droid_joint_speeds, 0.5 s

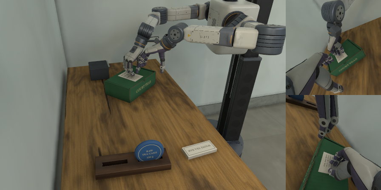R joints 87 -3 -92 71 66 -61 42, 580 184 99, -5 -3 -100, 79 62 -6, 14, tips 15 33 124, 21 62 125, 4 61 125, -12 62 122, -27 64 109. L joints 135 79 -135 119 97 -43 -3, 497 300 179, 10 -4 -99, -78 62 -10, 85, tips 15 3 125, 21 -97 125, 4 -97 125, -12 -97 121, -27 -95 107. Torso joints 634. Base. Camera 606 1280 607, -5 -86 -51, -100 6 0

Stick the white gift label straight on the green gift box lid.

[-0.04, -0.06, -0.03, 0.08, -0.11, -0.02, 0.16, 0.85, 0.000, 0.000, 0.000, 0.000, 0.000, 0.000, 0.000, 0.000, 0.000, 0.000, 0.000, 0.000, 0.000, 0.000, 0.000, 0.00, 0.00, 0.00, 0.00, 0.00, 0.00, 0.01, 0.11, 0.000, 0.000, 0.000, 0.000, 0.000, 0.000, 0.000, 0.000, 0.000, 0.000, 0.000, 0.000, 0.000, 0.000, 0.000, 0.000, 0.000, 0.000, 0.000]
